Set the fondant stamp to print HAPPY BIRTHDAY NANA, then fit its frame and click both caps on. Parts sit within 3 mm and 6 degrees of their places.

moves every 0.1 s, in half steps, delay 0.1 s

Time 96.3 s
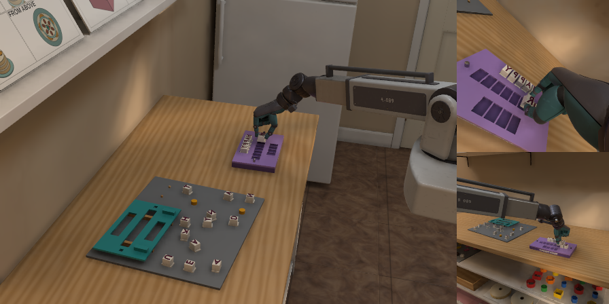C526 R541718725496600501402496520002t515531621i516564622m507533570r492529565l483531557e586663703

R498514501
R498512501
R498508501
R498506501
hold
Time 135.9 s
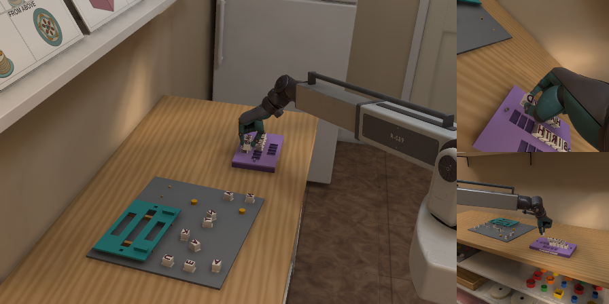C526 R532711700500600500402500518001t516534621i516567623m507532570r492529564l483531556e571657677

B488471500
B492482500
hold
Rt500506499i501492499
hold
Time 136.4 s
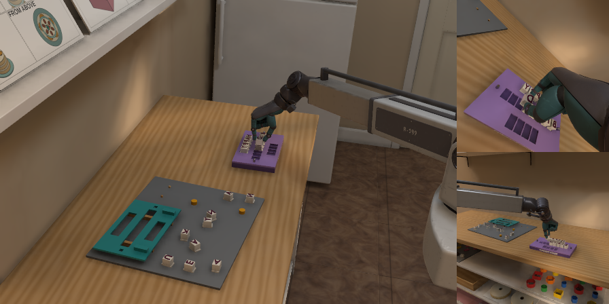C526 R538711706500600500402500518001t516534621i516567623m507532570r492529564l483531556e578657683

hold
Rt500509497i501491498
hold
Rt500511497
hold
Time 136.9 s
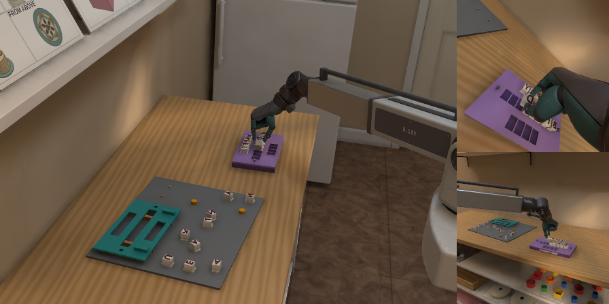C526 R539711707500600500402500518001t515533622i516566623m507532570r492529564l483531556e578657683

hold
R499506504498502501500
R498512507494504500500
R498516507
R498516505496502499500t502509497i501490498
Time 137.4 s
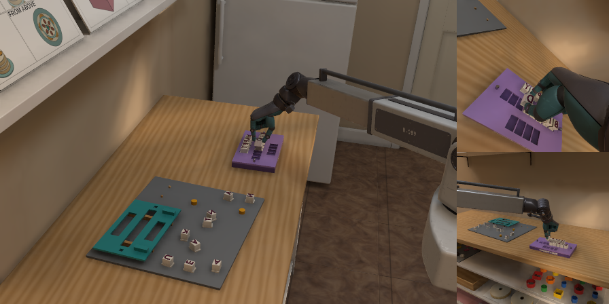C526 R538713708500600497402501520000t515534622i516567623m507532570r492529564l483531556e578659685

R499520503
R499524503
R498522501
R498518501
R499514498
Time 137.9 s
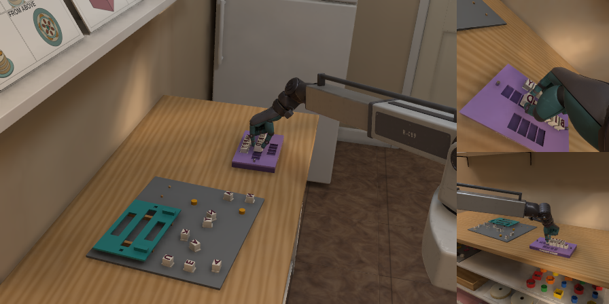C526 R538719708500600496402501521000t516534622i516567623m507532570r492529564l483531556e577664686

R499512498
R499508498
R498504501
R498502501
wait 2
Rt500505498i500495499
R498498501t500499500i500499500r500500501
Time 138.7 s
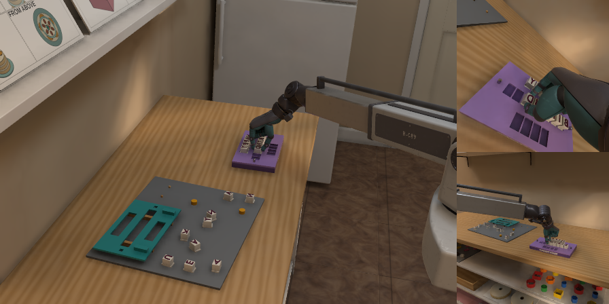C526 R538721708500600496402501521001t516534622i516567623m507532570r492529564l483531556e577665686

Ri500501500r500500501
Rr500500499
Rt500499500i500501500r500500499
Ri500501500
Rt500495500i500505500m500500501r500500501
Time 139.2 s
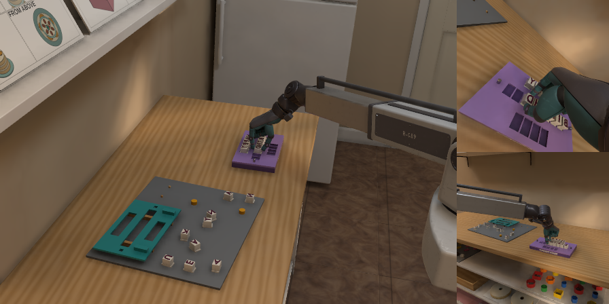C526 R538721708500600496402501521003t516532622i516569623m507532570r492529565l483531556e577665686

Rt500492500i500506500m500502505r500500503l500500502
Rt500492500m500502507r499501509l499500507
R499492498m500501506l499501511
R499478498m500502510r499502508l500501507
R495464487501502502500i500499500r500501503l500501504
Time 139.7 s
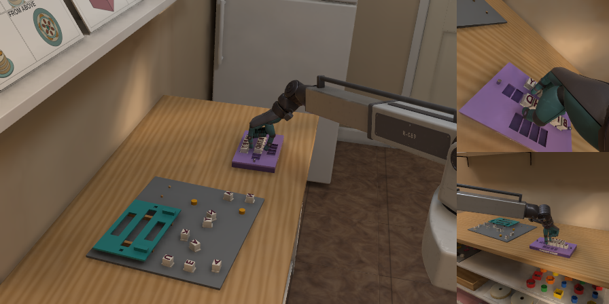C526 R538718708500600496402501521016t515523622i516575623m507534579r491530574l482532566e577663686

R488458466501504502500i499498500m499502505r500501503l500501502
R478464438501506502500m499501503l500501502
R470476415501508504500i500498500l500500504
R465488402502510506500i500499500
R463496398502512506500m500500502l500500501
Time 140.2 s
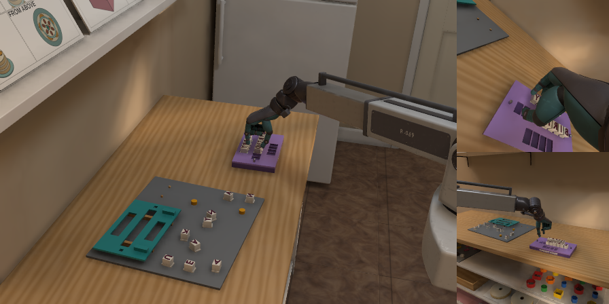C526 R532711691497600498404497527016t515523622i515572623m506536585r492531578l482532570e575657667

R461500397501512504500l500500501
R460500395503510503500
R462500395504510505500
R462500395502512506500
R463502396502512506500
